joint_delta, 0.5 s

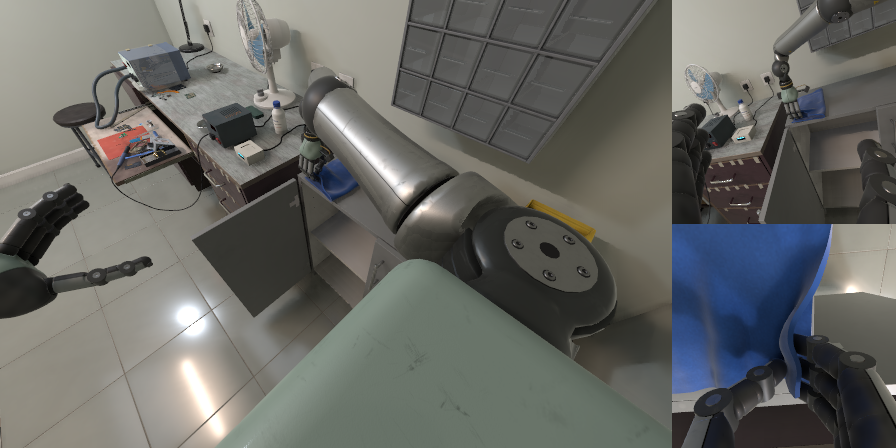R joints 95 12 122 39 71 27 126, 660 -480 830, 3 1 -100, 0 100 1, 1, tips 0 -6 144, 23 10 147, 0 12 148, -23 10 147. L joints 32 46 -20 117 -49 19 128, 528 51 1087, 22 -97 -8, -89 -16 -43, 126, tips 0 76 145, 23 -74 147, 0 -74 147, -23 -74 147. Torso joints 670. Camera 111 -53 1391, 45 -44 -78, -69 -72 0

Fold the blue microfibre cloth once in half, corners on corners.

R487550541436502534506499t500504499i500500500m500496499r500501500
